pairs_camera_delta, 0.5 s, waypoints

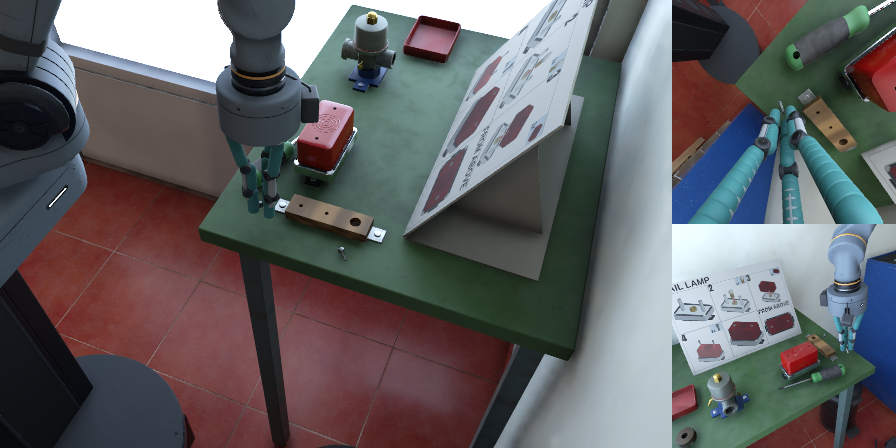R -101 -28 882, -5 70 71, 36 -65 67, 12. Camera 706, 1 -64 -77

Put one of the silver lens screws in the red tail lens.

position x=+70 y=+21 z=-21 rotation rx=-17.6 ry=+31.8 rz=+31.2 grip=-2
